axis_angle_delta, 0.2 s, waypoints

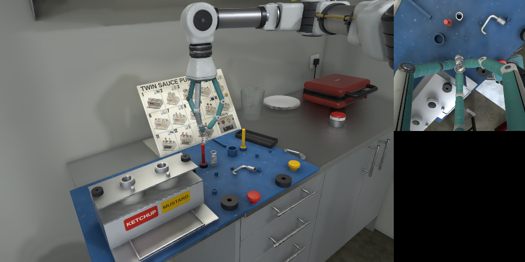R 366 -483 210, 0 0 -100, -66 75 0, 15, tips 0 -14 199, 13 7 199, -11 7 199. Base. Camera 381 203 525, 1 -90 -43, -100 2 -6

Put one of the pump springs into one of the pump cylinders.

position: 4.8 4.3 1.3; rotation: -0.54 -0.84 0.00 0.1; gripper: 0.0; thumb: 0.0 0.9 -0.2; index: -1.3 -0.7 -0.5; middle: 1.3 -0.8 -0.5
base: 0.0 0.0 0.1
